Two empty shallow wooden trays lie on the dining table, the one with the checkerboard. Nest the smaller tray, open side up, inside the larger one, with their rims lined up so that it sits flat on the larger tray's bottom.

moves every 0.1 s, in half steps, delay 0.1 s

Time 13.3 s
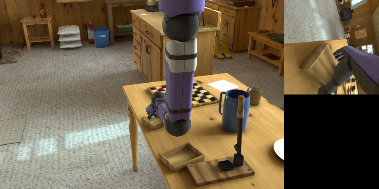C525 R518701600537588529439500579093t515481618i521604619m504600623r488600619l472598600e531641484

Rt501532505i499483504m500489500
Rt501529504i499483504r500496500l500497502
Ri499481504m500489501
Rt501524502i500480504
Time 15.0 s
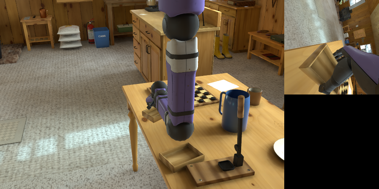C525 R518683590537588529440499580093t515489621i521601620m504598623r487595620l472594602e533641476

R520498380500506500500
R526500381500506500500t498523501
R532500380500508500500
R535500384496508501500
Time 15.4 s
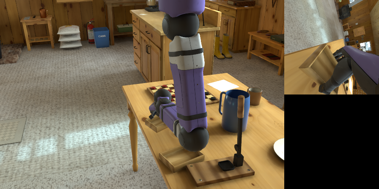C525 R522683565538588527443500582093t515489621i521601620m504598623r487595620l472594602e541636453

R537500383494508501500
R537500385491506504500
R539500385489506504500e585430433
R541502384489508506500e602422448
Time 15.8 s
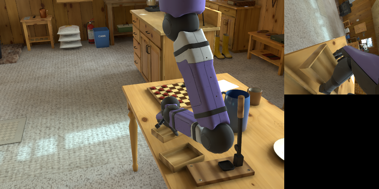C525 R529683541538590521448502585093t515489621i521601620m504598623r487595619l472594602e555625435

R547506393489506506500
R541516405491506506500
R535522426493504503500
R525524449t499521501r500498500
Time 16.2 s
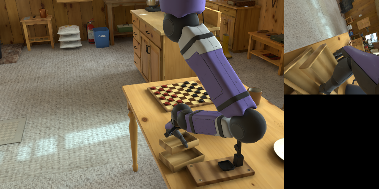C525 R537685519535593513451506587093t515489621i521601620m504598623r487595619l472594602e573609424

R520520474
R506512489
hold
R500500498
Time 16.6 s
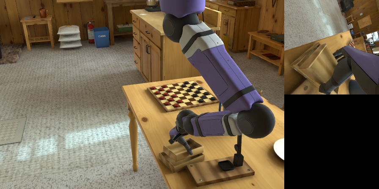C525 R540688514534593512452507587093t515489621i521601620m504598623r487594619l472594602e577603422

hold
R500500500
R497502505498500500500
R497504507498500502500
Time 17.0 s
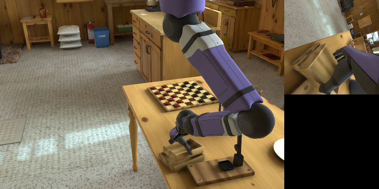C525 R540689514534593512452507587093t515489621i521601620m504598623r487594619l472594602e577603421

R496506511
R498508509498500502500
R494508509
R499508506
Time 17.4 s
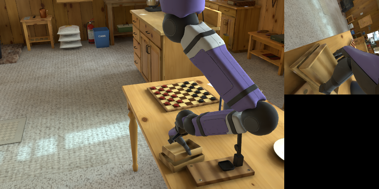C525 R539690516533594510451507587093t515489621i521601620m504598623r487594619l472594602e582605427

R496510503
R501510504t499520501i500481503m499487500r501499500
R501508508
R502504510
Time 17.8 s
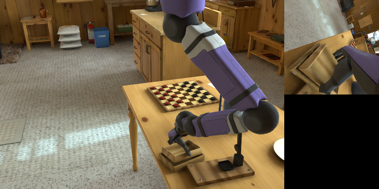C525 R539692517533594510452507587093t515489621i521600620m504598623r488594619l472594602e584606431

R503504507502500502500
R503508504
R504510499504500501500
R500512498506500499500
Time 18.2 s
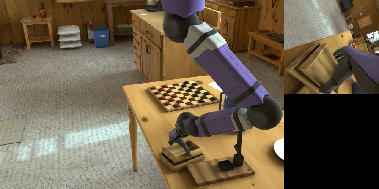C525 R540693518532594511451506587093t515489621i521600620m504598623r488594619l472594602e589606437

R499512494508500499500
R497512494508498499500
R499512494507498497500
R497512496507500497500
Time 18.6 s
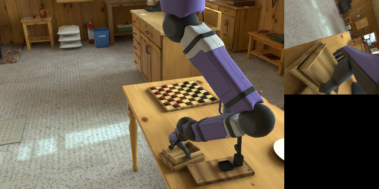C525 R540696517533593517451502587093t515489621i521600620m504598623r488594619l472594602e580607428

R495512495506500497500
R497510496504500497500
R499512496
R500500500
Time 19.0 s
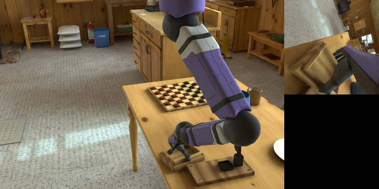C525 R539698517535591520451500587093t515489621i521600620m504598623r488594619l472594602e567608419

R502498498t501520501i501483503r500499501
hold
R500500498i500482503
hold
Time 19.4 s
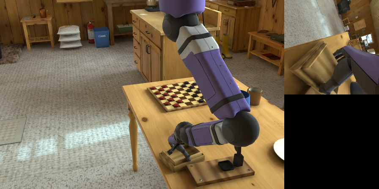C525 R539698517535591520451500587093t515489621i521600620m504598623r488593620l472594602e566608419

R500500500
Rt499516501i500485503m500490500
Rt500506501i500495501m500496500
R500500498t500499500i500501500m500501500r500501500
Rt500498499i500502499m500502500r500502500l500502499
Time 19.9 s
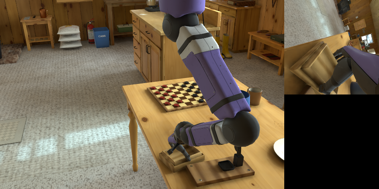C525 R539698517535591520451500587093t515489621i521601620m504599623r488593620l472594602e566608419

Rt500497497i500503498m500503500r500503500l500503499
Rt498496497i500505497m500504500r500505500l500504498
Rt500493496i500508495m500512495r500513497l500510494
Rt498496499i500506497r500516495l500510494
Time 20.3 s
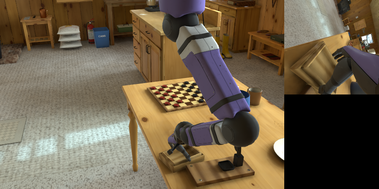C525 R539698516535591520451500587093t515486619i521605618m504602623r488597620l472596601e566608418

Rt501499499m500508496r500513495
Rr500507497l500505497
Rt501498499i500505497m500505497r500507496l500505496
R500484500t499493498i500507496m500506496r500507495l500505496
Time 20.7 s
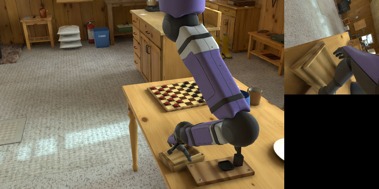C525 R539698517535591520451500587093t515482617i521611615m504613618r487612615l472606595e566608418

R500462500t499494498i500506496r500506496l500505496
R496434499m500503498l500505496
R492418500t501499499
R487410496
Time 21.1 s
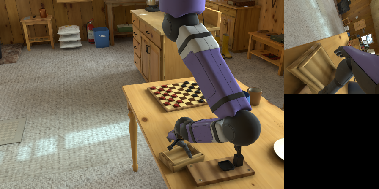C525 R539690517535591520451500587093t514476615i521617611m504618614r487619611l472612590e565605416

R485414497
R485430497
R487450498
R494474499
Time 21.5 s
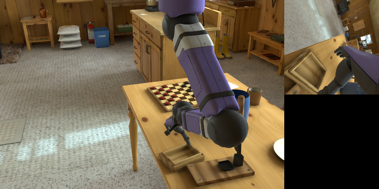C525 R536673516536591520451500587093t515477615i521617610m504619614r487619611l471614589e552599406

hold
hold
hold
R500500500
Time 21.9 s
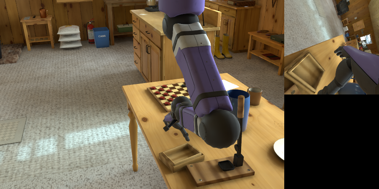C525 R536670516535591520451500587093t515477615i521617610m504619614r487619611l471614589e548598404

hold
hold
hold
hold
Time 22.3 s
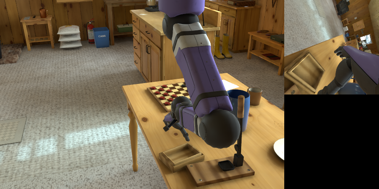C525 R535670516535591520451500587093t515477615i521617610m504619614r487619611l471614589e548598404

hold
hold
hold
hold
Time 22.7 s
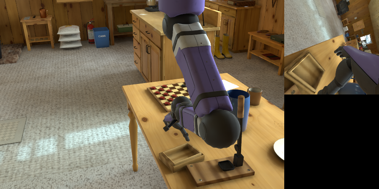C525 R536670516535591520451500587093t515477615i521617610m504619614r487619611l471614589e548598404

done
